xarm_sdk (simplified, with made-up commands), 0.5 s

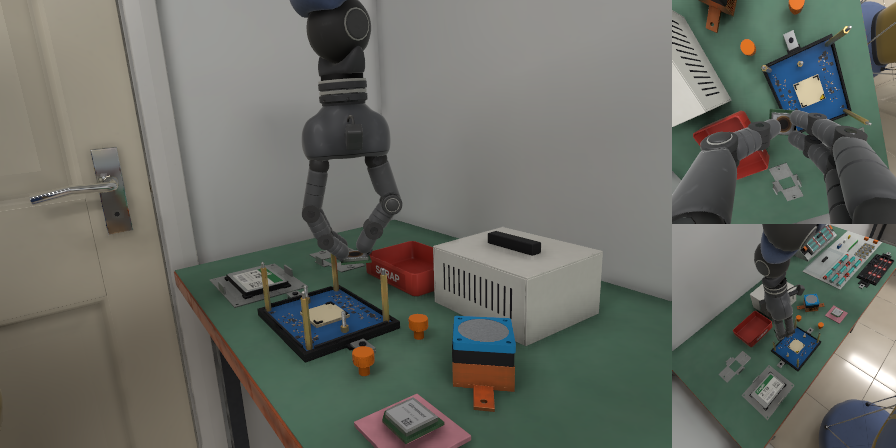R 603 103 95, -1 0 -100, -94 34 1, 10, tips 0 -16 177, 15 17 178, -15 17 179. Camera 363 -451 277, 35 90 -25, 92 -38 -8
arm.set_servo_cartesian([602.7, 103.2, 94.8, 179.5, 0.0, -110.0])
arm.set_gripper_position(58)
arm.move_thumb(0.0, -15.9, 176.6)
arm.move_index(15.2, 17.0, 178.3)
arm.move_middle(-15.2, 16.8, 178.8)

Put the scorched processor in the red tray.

arm.set_servo_cartesian([708.1, 142.3, 87.0, 179.9, -0.1, -155.6])
arm.set_gripper_position(0)
arm.move_thumb(0.0, -2.6, 170.8)
arm.move_index(15.2, 6.1, 174.3)
arm.move_middle(-15.2, 4.5, 173.9)
